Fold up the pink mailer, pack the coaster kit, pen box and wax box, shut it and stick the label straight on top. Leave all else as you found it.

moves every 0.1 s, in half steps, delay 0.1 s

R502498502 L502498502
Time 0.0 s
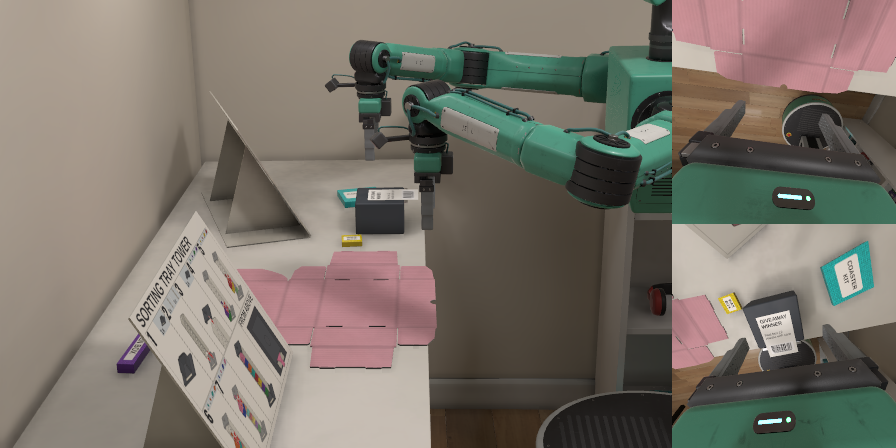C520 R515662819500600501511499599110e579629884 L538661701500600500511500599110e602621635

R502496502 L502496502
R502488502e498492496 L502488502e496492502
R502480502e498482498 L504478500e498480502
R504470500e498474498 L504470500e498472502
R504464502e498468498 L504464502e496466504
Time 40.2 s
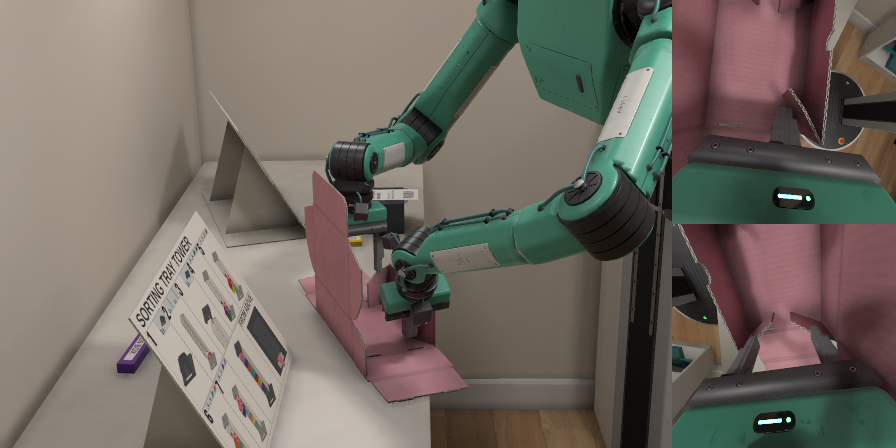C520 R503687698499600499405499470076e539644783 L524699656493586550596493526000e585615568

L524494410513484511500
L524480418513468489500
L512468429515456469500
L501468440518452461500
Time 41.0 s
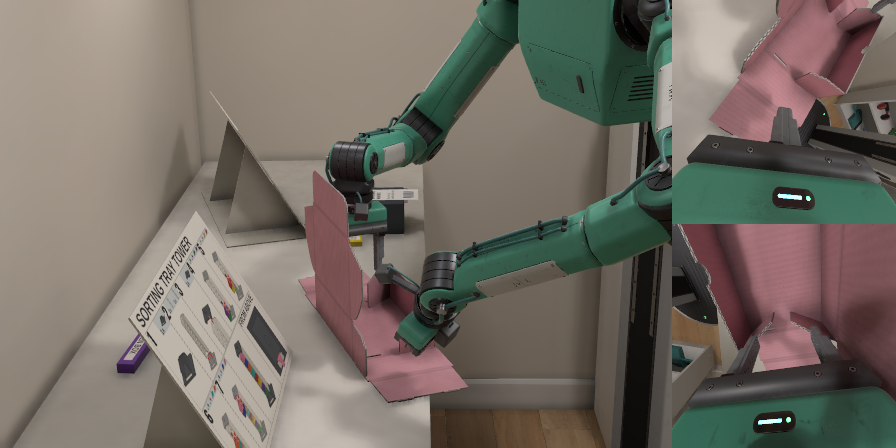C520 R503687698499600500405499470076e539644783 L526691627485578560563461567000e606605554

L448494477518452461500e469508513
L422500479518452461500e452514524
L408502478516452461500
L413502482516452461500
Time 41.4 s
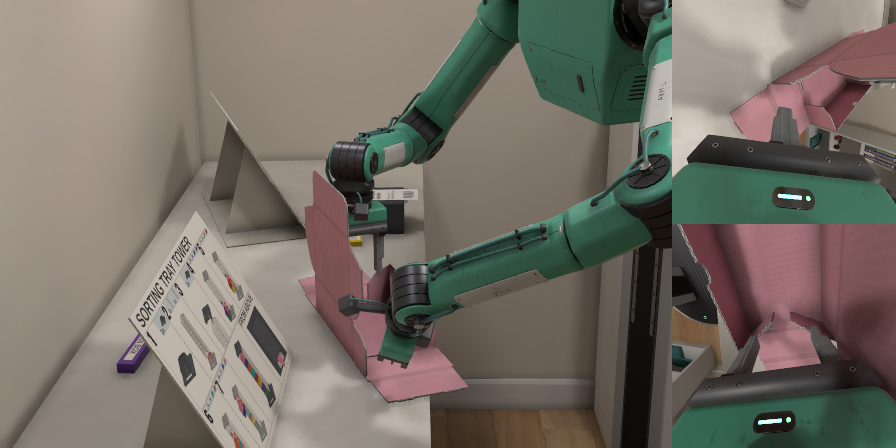C520 R503687698499600500405499470076e539644783 L512690621484574565523439576000e600606556

L436516500515454465500
L458546538513460471500
L488560561506466480500
L531540553496476496500e510506497
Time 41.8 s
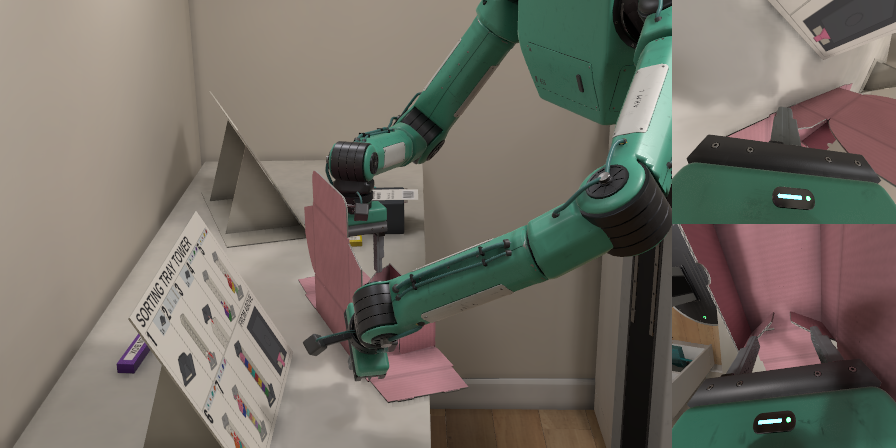C520 R503687698499600500405499470076e540644783 L500697624481571568484430570000e590611563

L559510535487482509500
L559496535483486512500
L548494545483486511500
L533494557483490507500
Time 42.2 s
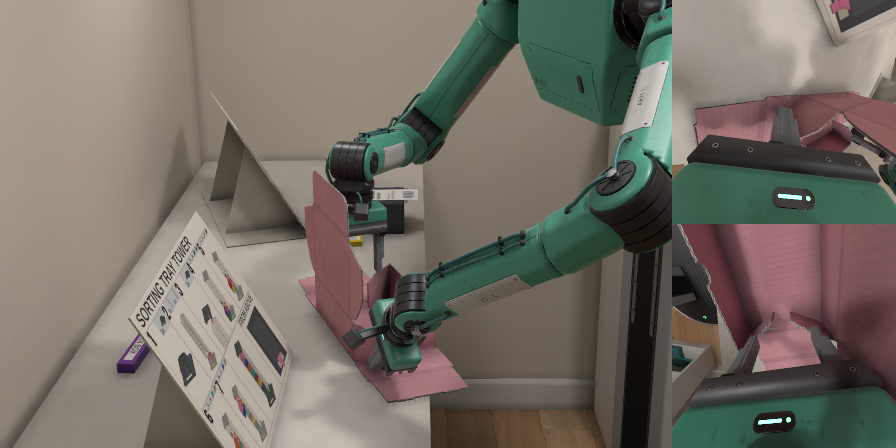C520 R503687698499600500405499469076e539644783 L510700632469576557477436573000e593609560

L520496572486496503500
L501498576486498501500
L486498565484494505500
L473498552483490509500
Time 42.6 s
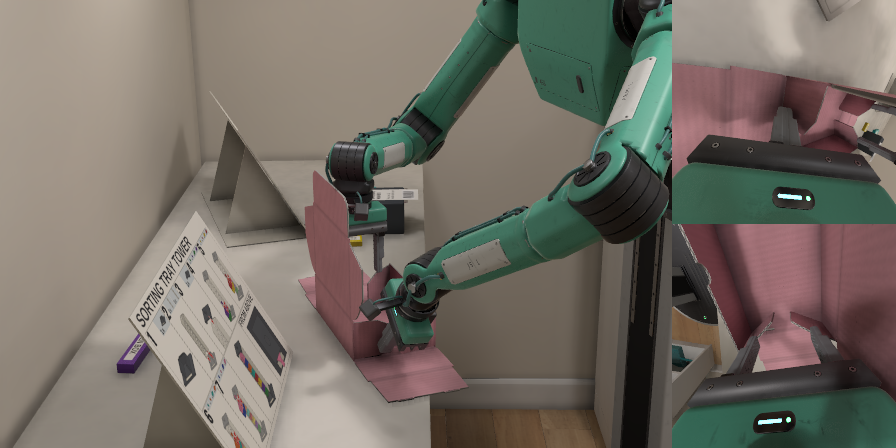C520 R503687698499600500405499469075e539644783 L513699646465581547476444579000e587606562

L462498541485492507500
L461500529488494505500
L464500519490496503500
L477500510492498501500
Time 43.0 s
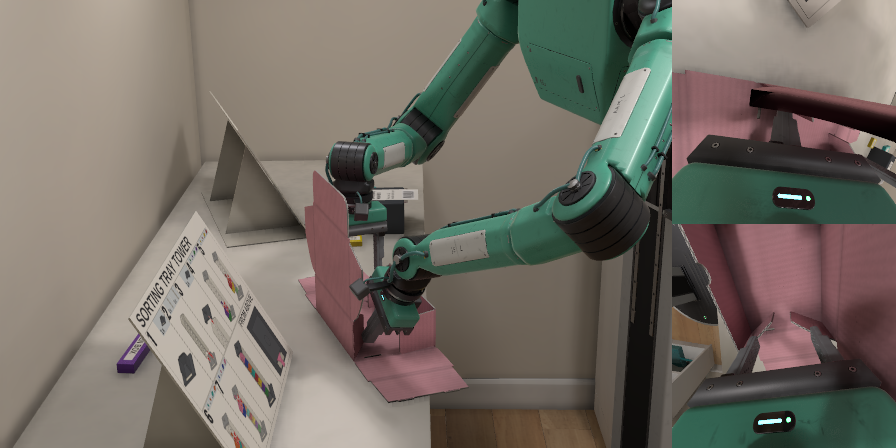C520 R503687698499600500405499469075e539644783 L506699654459584537474451583000e584615569

L488498503
L513498491502502500500
L547498472510504497500e529476465
L561500451517506493500
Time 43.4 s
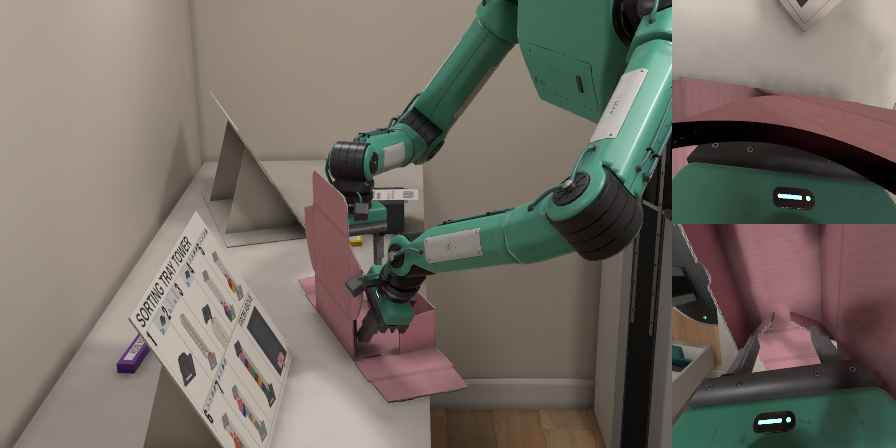C520 R503687698499600499405499469076e539644783 L505699653459584536474451583000e582615570

L546500432519508492500
L526500430517508491500
L510498455511504495500
L503498484
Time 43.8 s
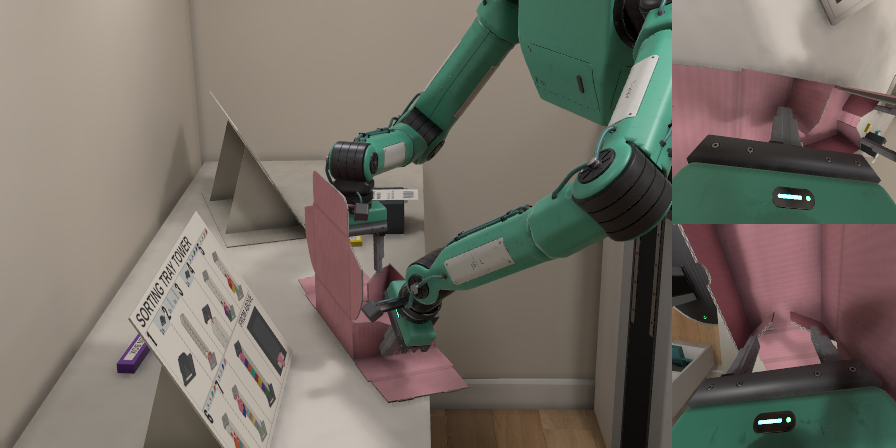C520 R503687698499600500405499469076e539644783 L514699640466581548475443578000e588605560

hold
hold
hold
hold
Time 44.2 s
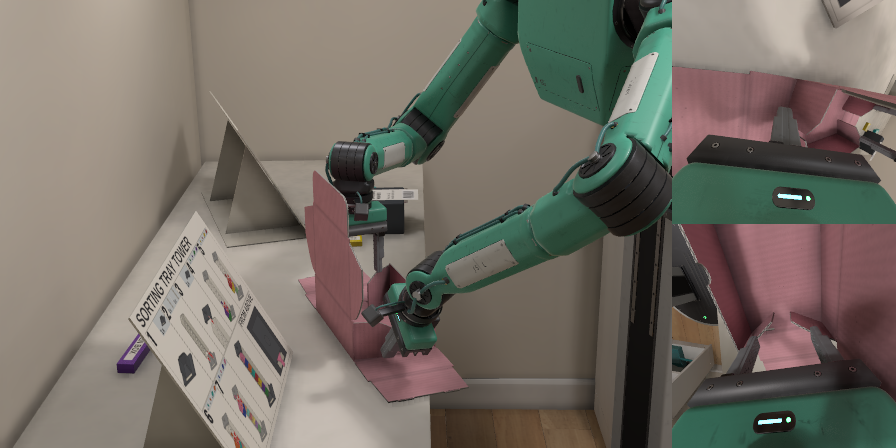C520 R503687698499600500405499469076e539644783 L514699639466581549475442578000e588603559

L520484462504504496500
L539470423509508493500
L551468406511508491500
L556482415511508491500
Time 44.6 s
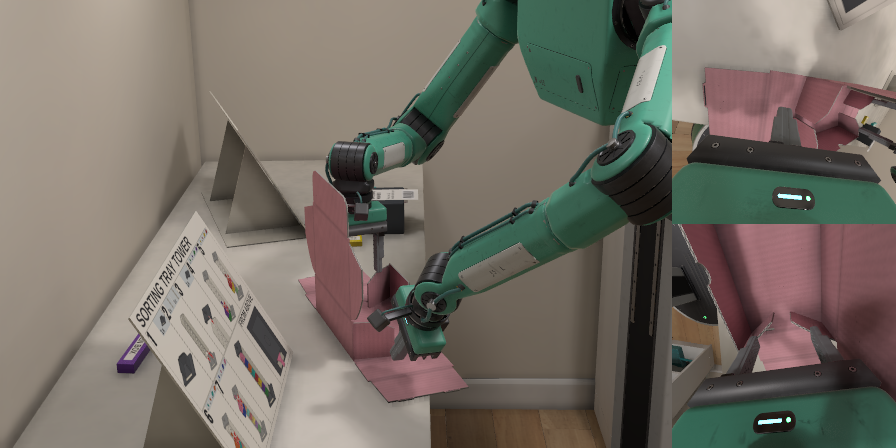C520 R503687698499600500405499469076e539644783 L519695629471580553476440576000e593598555

L562498419509508493500
L569510424507508495500
L579524431507506495500
L580530439507506495500e559500491
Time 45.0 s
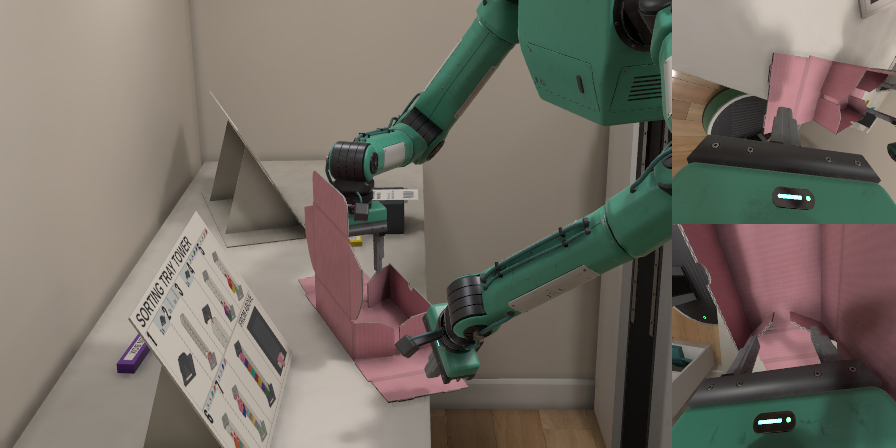C520 R503687698499600500405499469076e539644783 L533696612478577559477437574000e610597549

L551522464
L517508488
hold
hold
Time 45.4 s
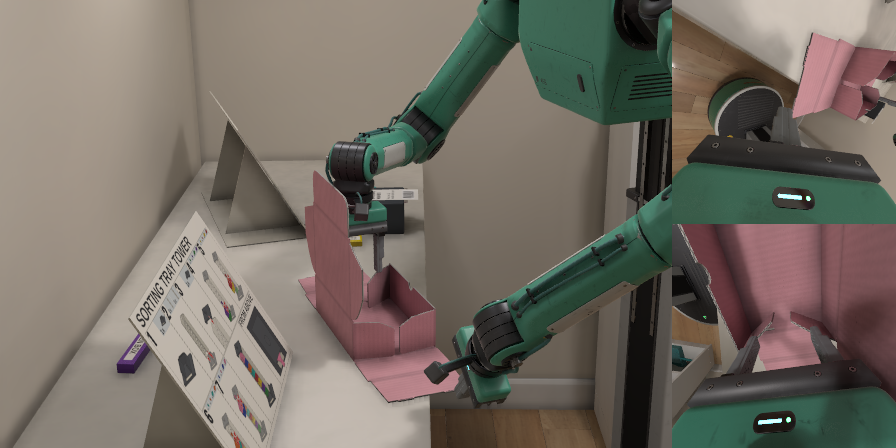C520 R503687698499600500405499469076e539644783 L542700605480576562477435573000e618597548

hold
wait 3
L500498504
hold
hold
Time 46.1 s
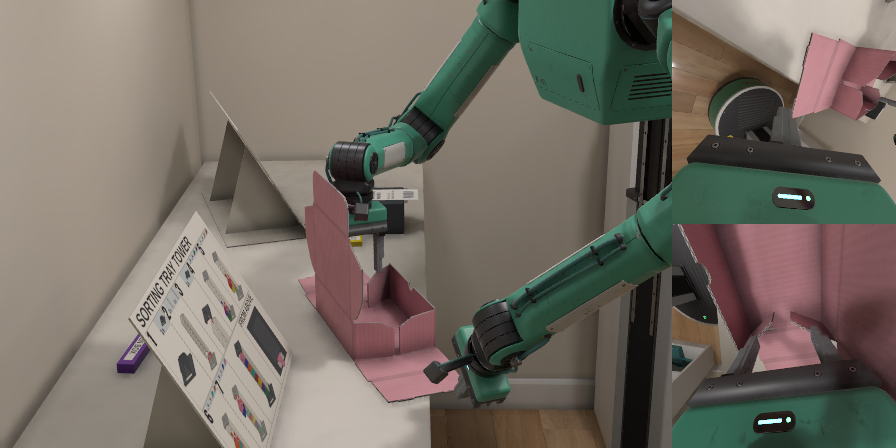C520 R503687698499600500405499469076e539644783 L542700605481576562477435573000e618597548

hold
Le504510502
Le518520506
L500498502e527530509
Le529534511
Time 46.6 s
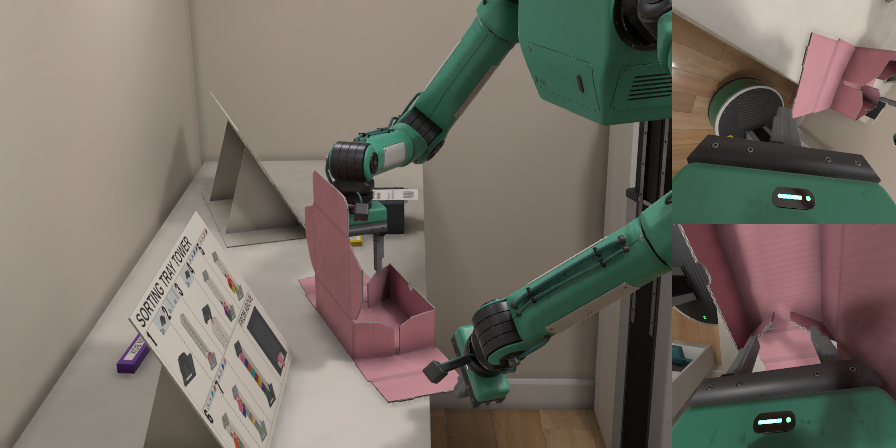C520 R503687698499600500405499469076e539644783 L541700605481576562477435573000e620599548

Le529536513
Le529536515
Le528538519
Le528538521
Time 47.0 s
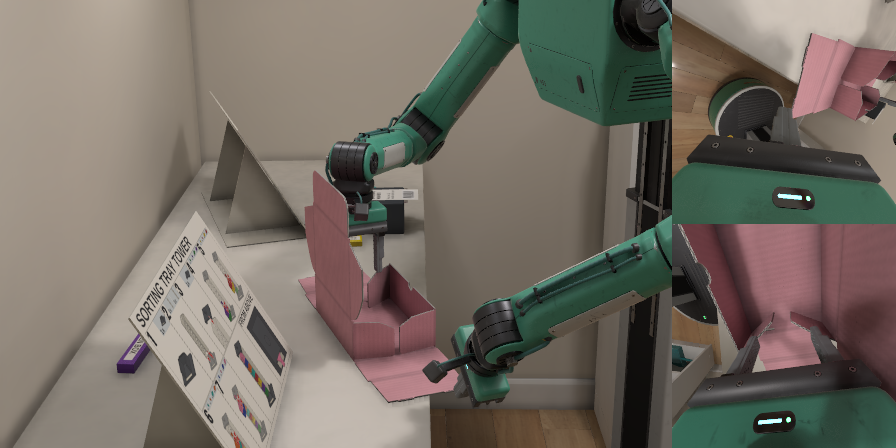C520 R503687698499600500405499469076e539644783 L541700605481576562477435573000e626606551

Le528540523
Le528542525
Le528544527
Le525546530
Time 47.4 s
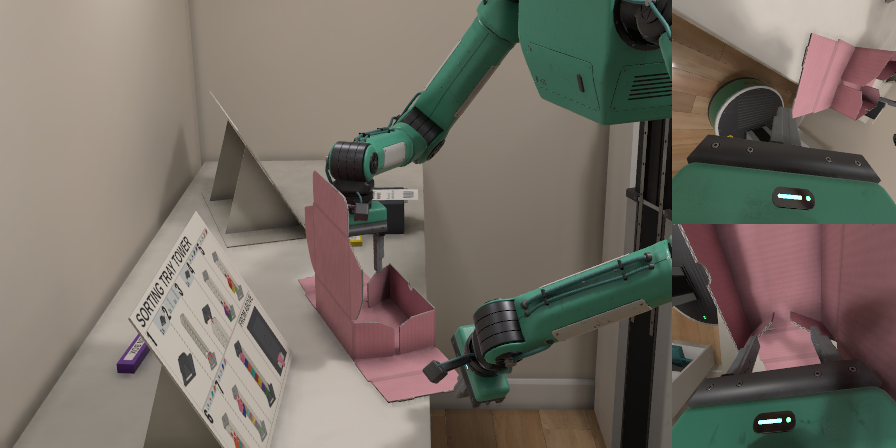C520 R503687698499600500405499469076e539644783 L541700605481576562477435573000e633614555

Le525548534
Le525550538
Le522552542
Le518546542
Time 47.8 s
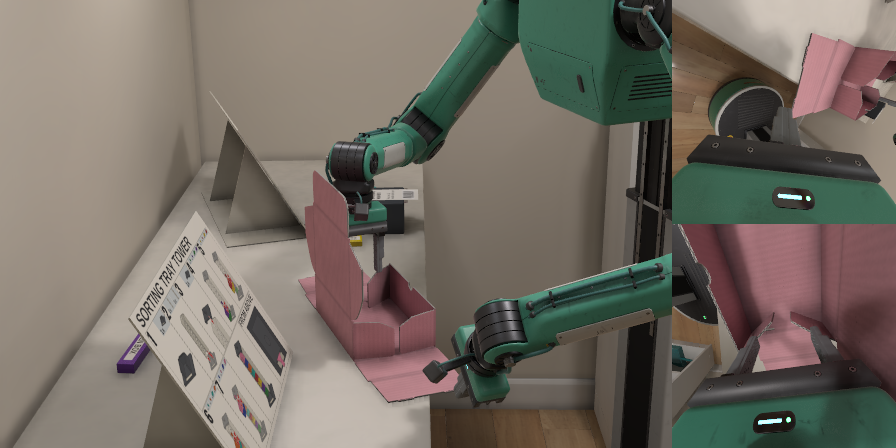C520 R503687698499600500405499469076e539644783 L542700605481576562477435573000e638623562

hold
hold
hold
R502512504500502498505 L497522508
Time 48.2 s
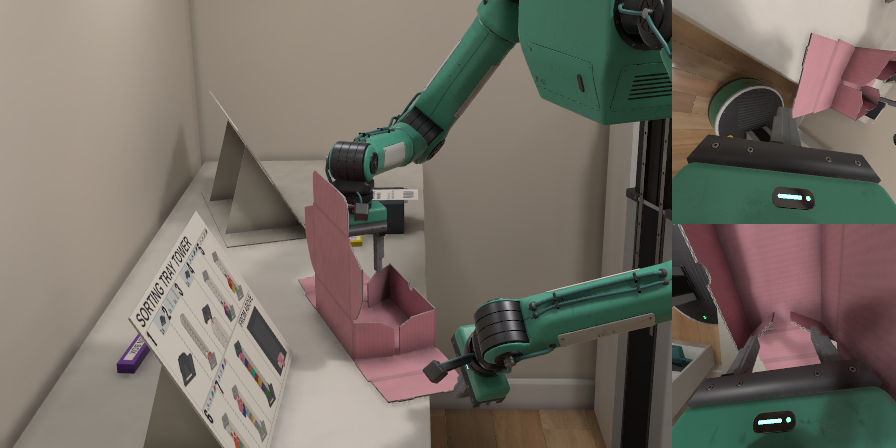C520 R503687698499600500405499469076e539644783 L542700605481576562477435573000e641629567

R501510506 L495546516
R501512506 L492554525
L489548531
L488528541
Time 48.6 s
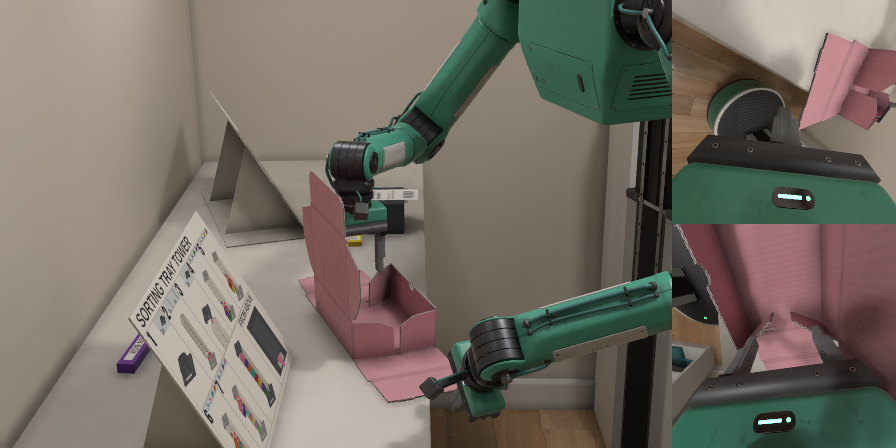C520 R503687698500600499405499470080e540644783 L540709609481576562477435573000e639633571

L486502547
L489462533
L493434515
L484442503
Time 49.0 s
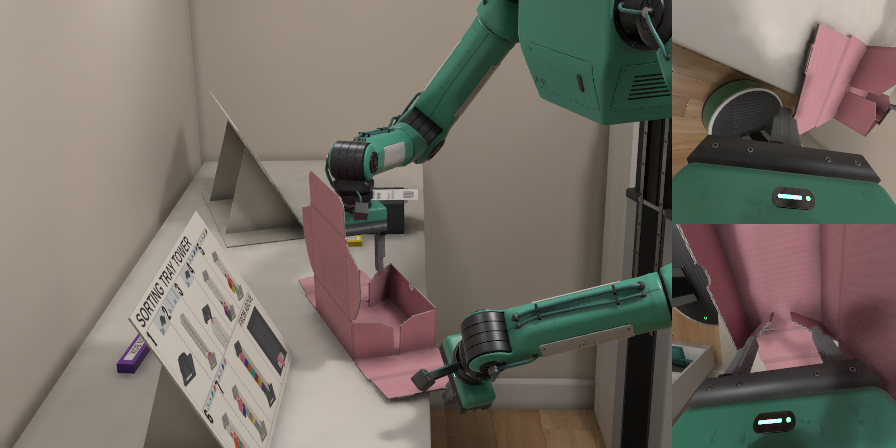C520 R503687698500600499405499470080e540644783 L538706616481576562477436573000e637636573

L470468497
L462478499
L460472502
L462456519
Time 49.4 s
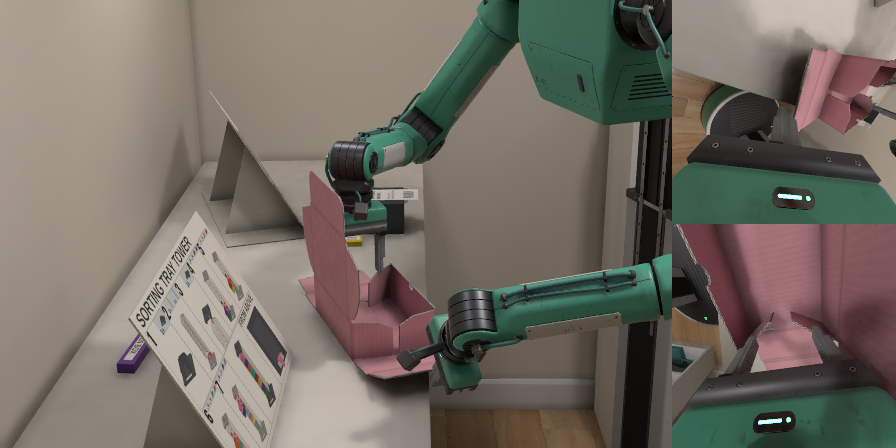C520 R503687698500600499405499470080e540644783 L532699615481576562477435573000e633634571

L465438537500498502500
L465420559498496504500
L463414575495496506512
L461428581489492507500
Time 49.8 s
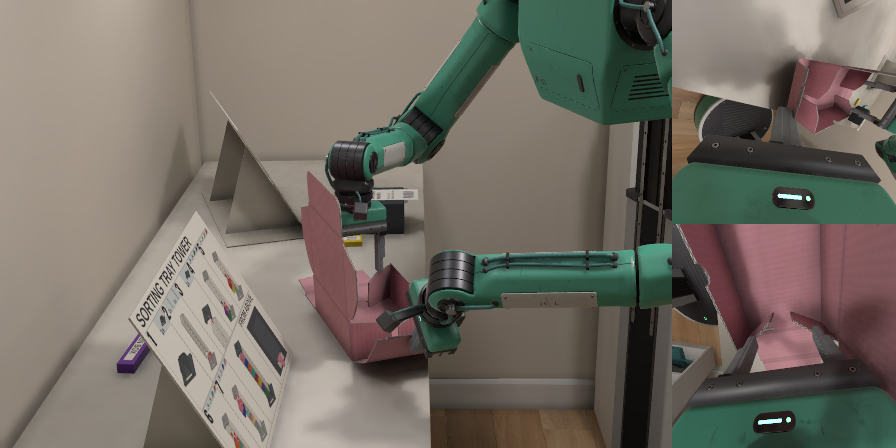C520 R503687698499600499405499470081e540644783 L525686623479577560477436573000e628634571

L461448581483488509536
L467474575479488510500
L476492568477488512529
L483512553477488512500
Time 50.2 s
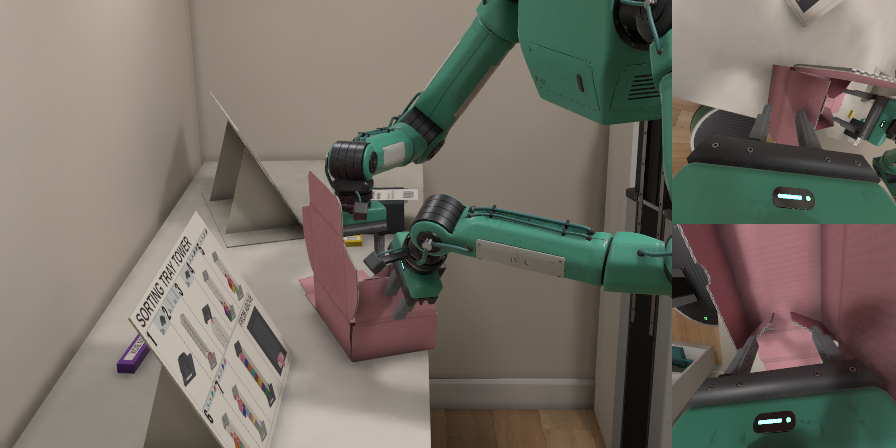C520 R503687698500600499405499470080e540644783 L517677640470582548475444579046e620637575

L488526541479490512500
L490532539481492510495
L490534543483494509491
L491538531481494506500
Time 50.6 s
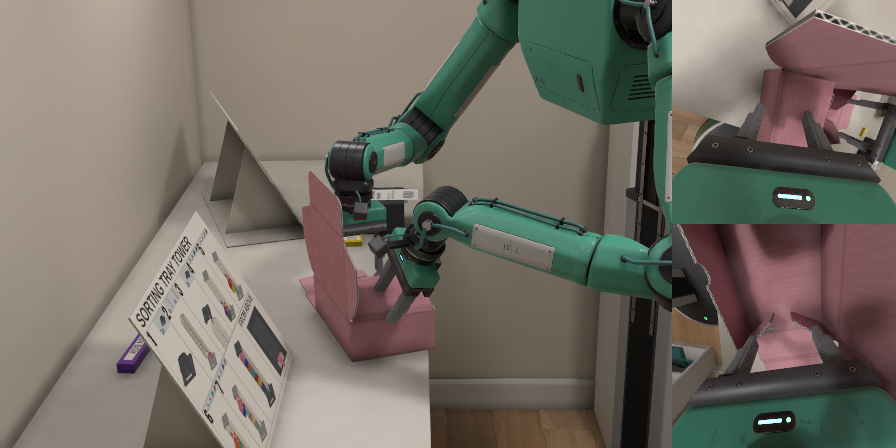C520 R503687698500600499405499470080e540644783 L514682649459585533473454585053e617643583

L497542516478496502492
L502540504472498495500
L504540502469500491500
L502540500467502489500
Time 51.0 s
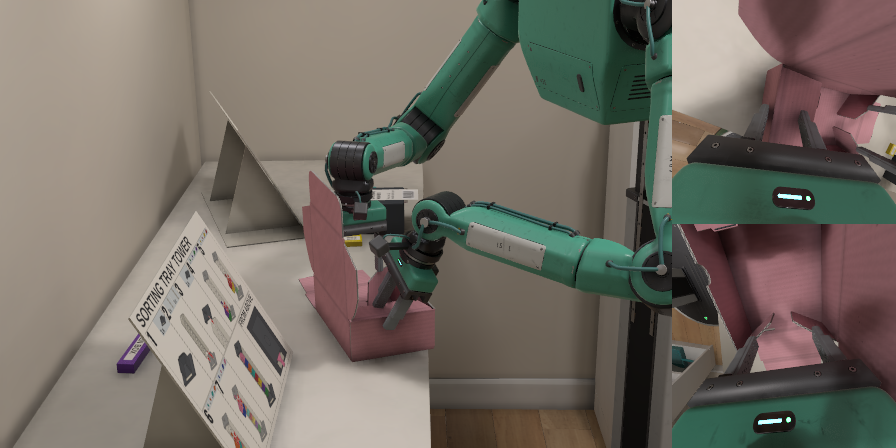C520 R503687698500600499405500470080e539644783 L513689651458589516471470591045e615648590

L500542498465502487496
L503546494465500489500
L502550496471500491500
L502536498482500494500
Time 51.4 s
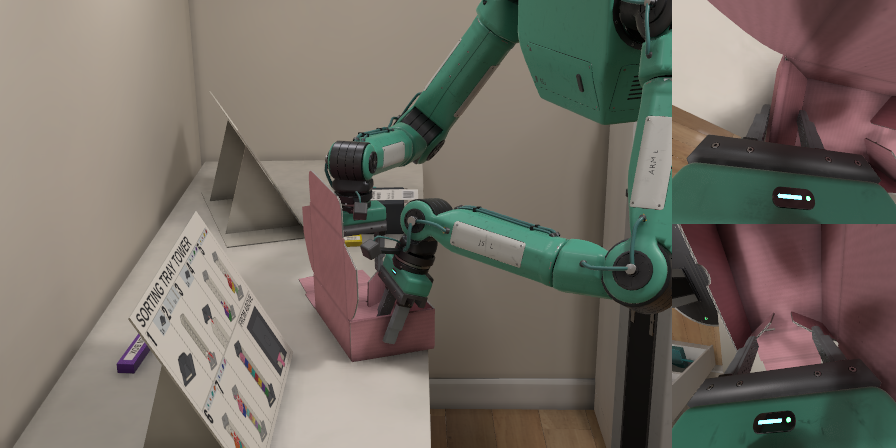C520 R503687698500600499405500470080e540644783 L514698651465594494470495595041e607650597

L500516498494500497479
L503504492
L505500492500500498490
L505500490498500498490
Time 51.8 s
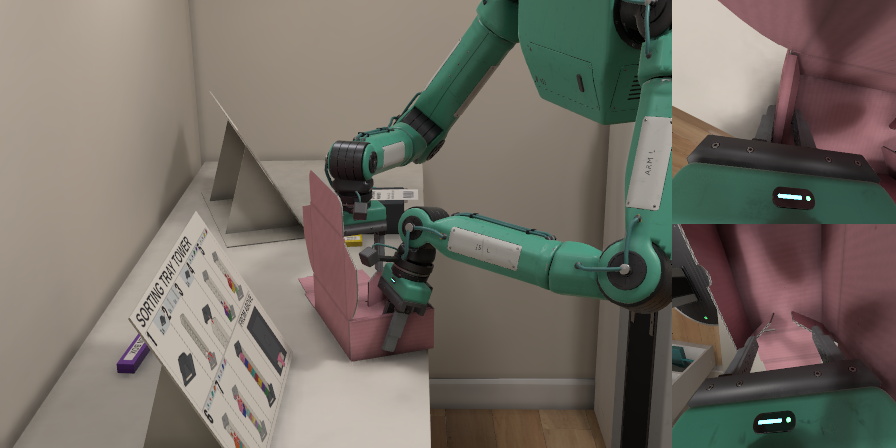C520 R503687698500600500405500470080e539644783 L514701650466594490470499595024e606650599

L507498489498500498490
L505500490498500500490
L505500494498500500492
L502500496498500498493
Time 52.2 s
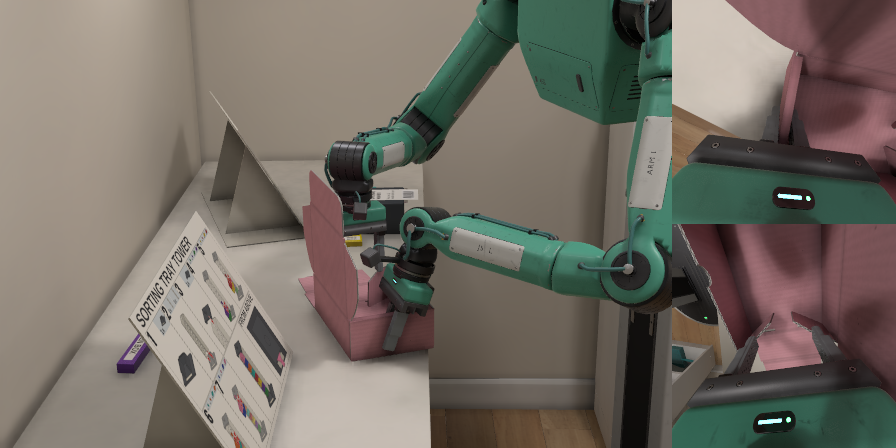C520 R503687698500600499405500470080e539644783 L514701648466594490470499595011e607650597

L502500498498500498495
L502500500500500498495
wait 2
L500500502497500508500
L500502502494500518500
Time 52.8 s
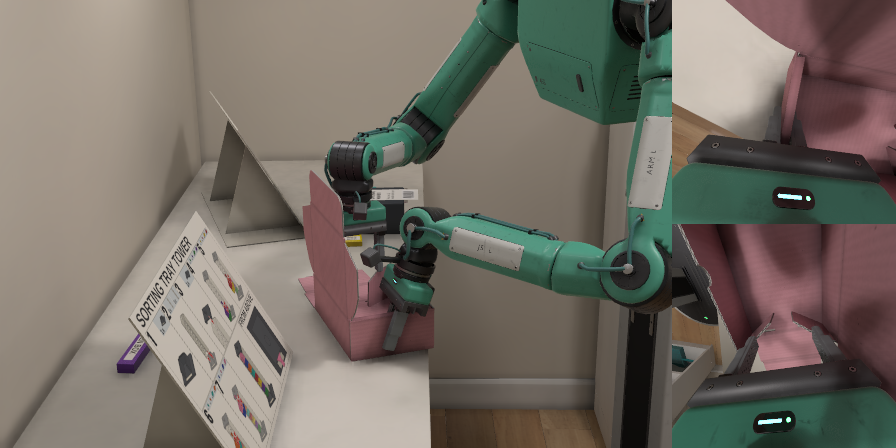C520 R503687698500600499405500470080e539644783 L514701648467594490470500595009e607650597

L500508502494500526500e525504494
L502514502493500528500e529506495
L504522504494500520500
L508530505
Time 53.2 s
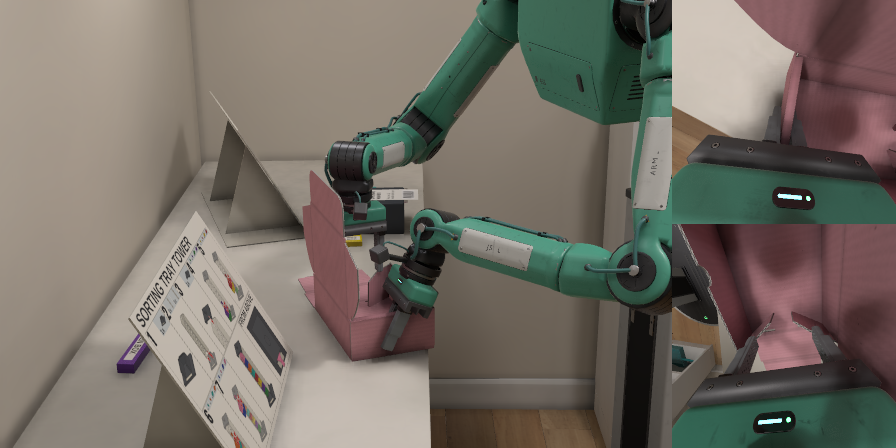C520 R503687698500600499405500470080e539644783 L513700648456589486470500595009e610650596

L508532505
L510530505502500502506
hold
L510528505500500500500
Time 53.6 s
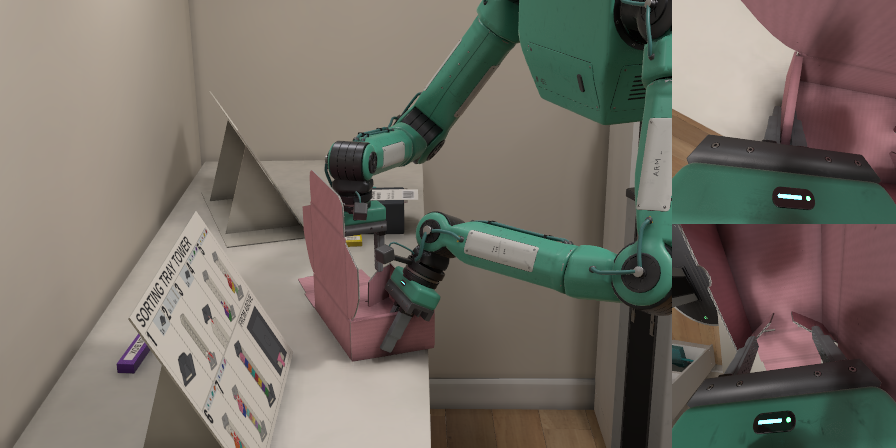C520 R503687698500600499405500470080e539644783 L513701648452586485470500595009e611650597

hold
hold
hold
hold
L506526505
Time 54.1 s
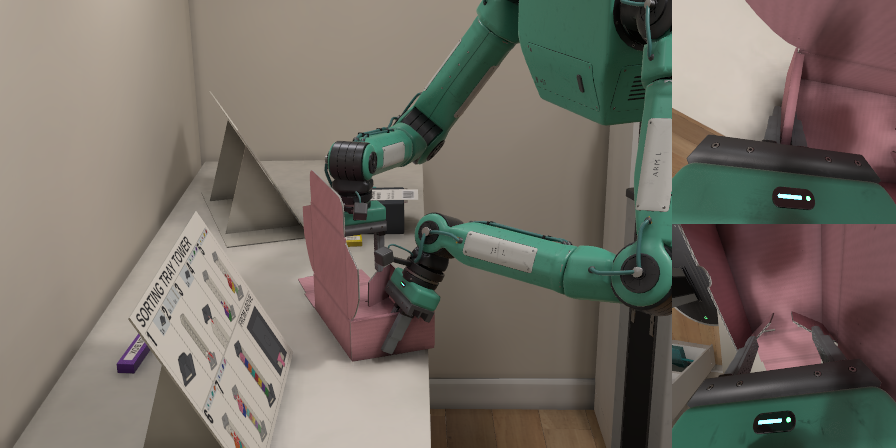C520 R503687698500600499405500470080e539644783 L514702648454588485470500595009e611651597

L506532505
hold
R501506506500500498460 L506528505499500506510
R496478524500506496460 L504514504499500506506
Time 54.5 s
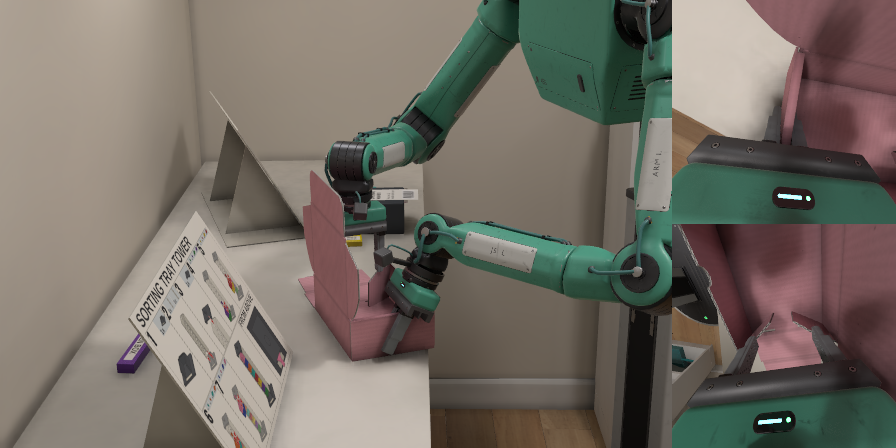C520 R503687698500600499405500470080e539644783 L514702648455588485470500595009e611651597

R488450543497516492460 L504500502499500506495
R479450558493532485460 L504496502497500510484
R478474566490546479466
R477488572488554475500
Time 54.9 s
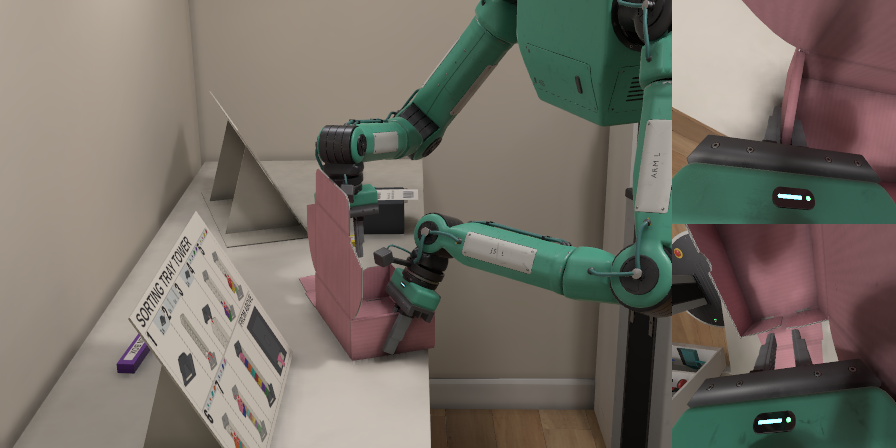C520 R500680706506600497402505482013e539643789 L514702648455588486470500595009e612651597

R475494576486558475500 L500500500500500504500
R473496574488558475500 L500502500
R474498568488556475500e524492542
R476502562488556475500e518486546
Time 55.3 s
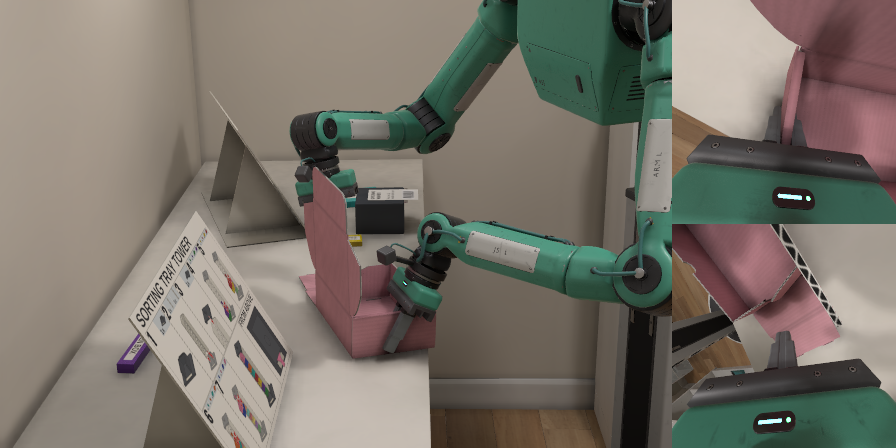C520 R495679721520596482405523520000e546642799 L514702648453587485470500595009e612651597

R479510556488556475500e522492540
R481518553488556475500e530504525
R481526551486556475500
R482536549486556475500
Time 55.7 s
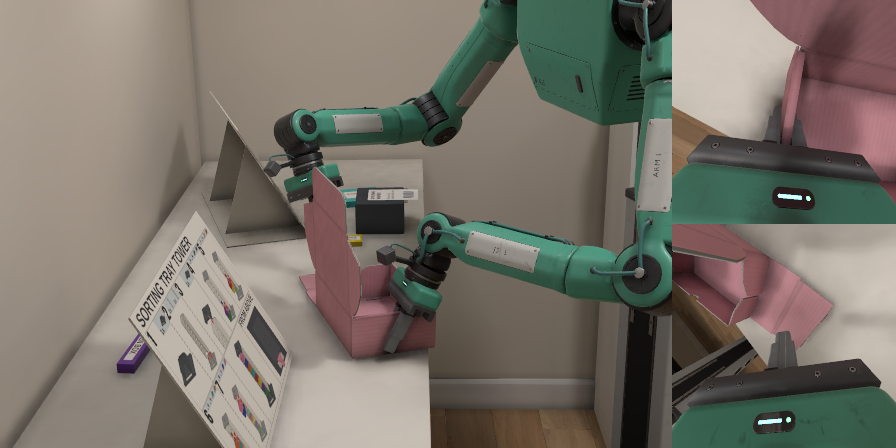C520 R489681734526589463427543553000e551641807 L514702648453587486470500595009e612651597

R482544547488556475500
R482550545488556475500
R484548539490552477500
R492530523493532485500
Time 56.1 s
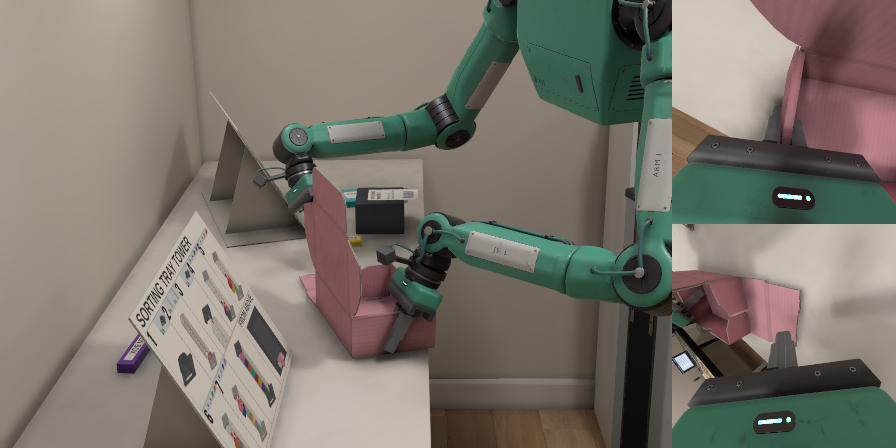C520 R485690744523580444463560571000e560644809 L514702648453587486470500595009e612651597

R497512508
hold
hold
hold
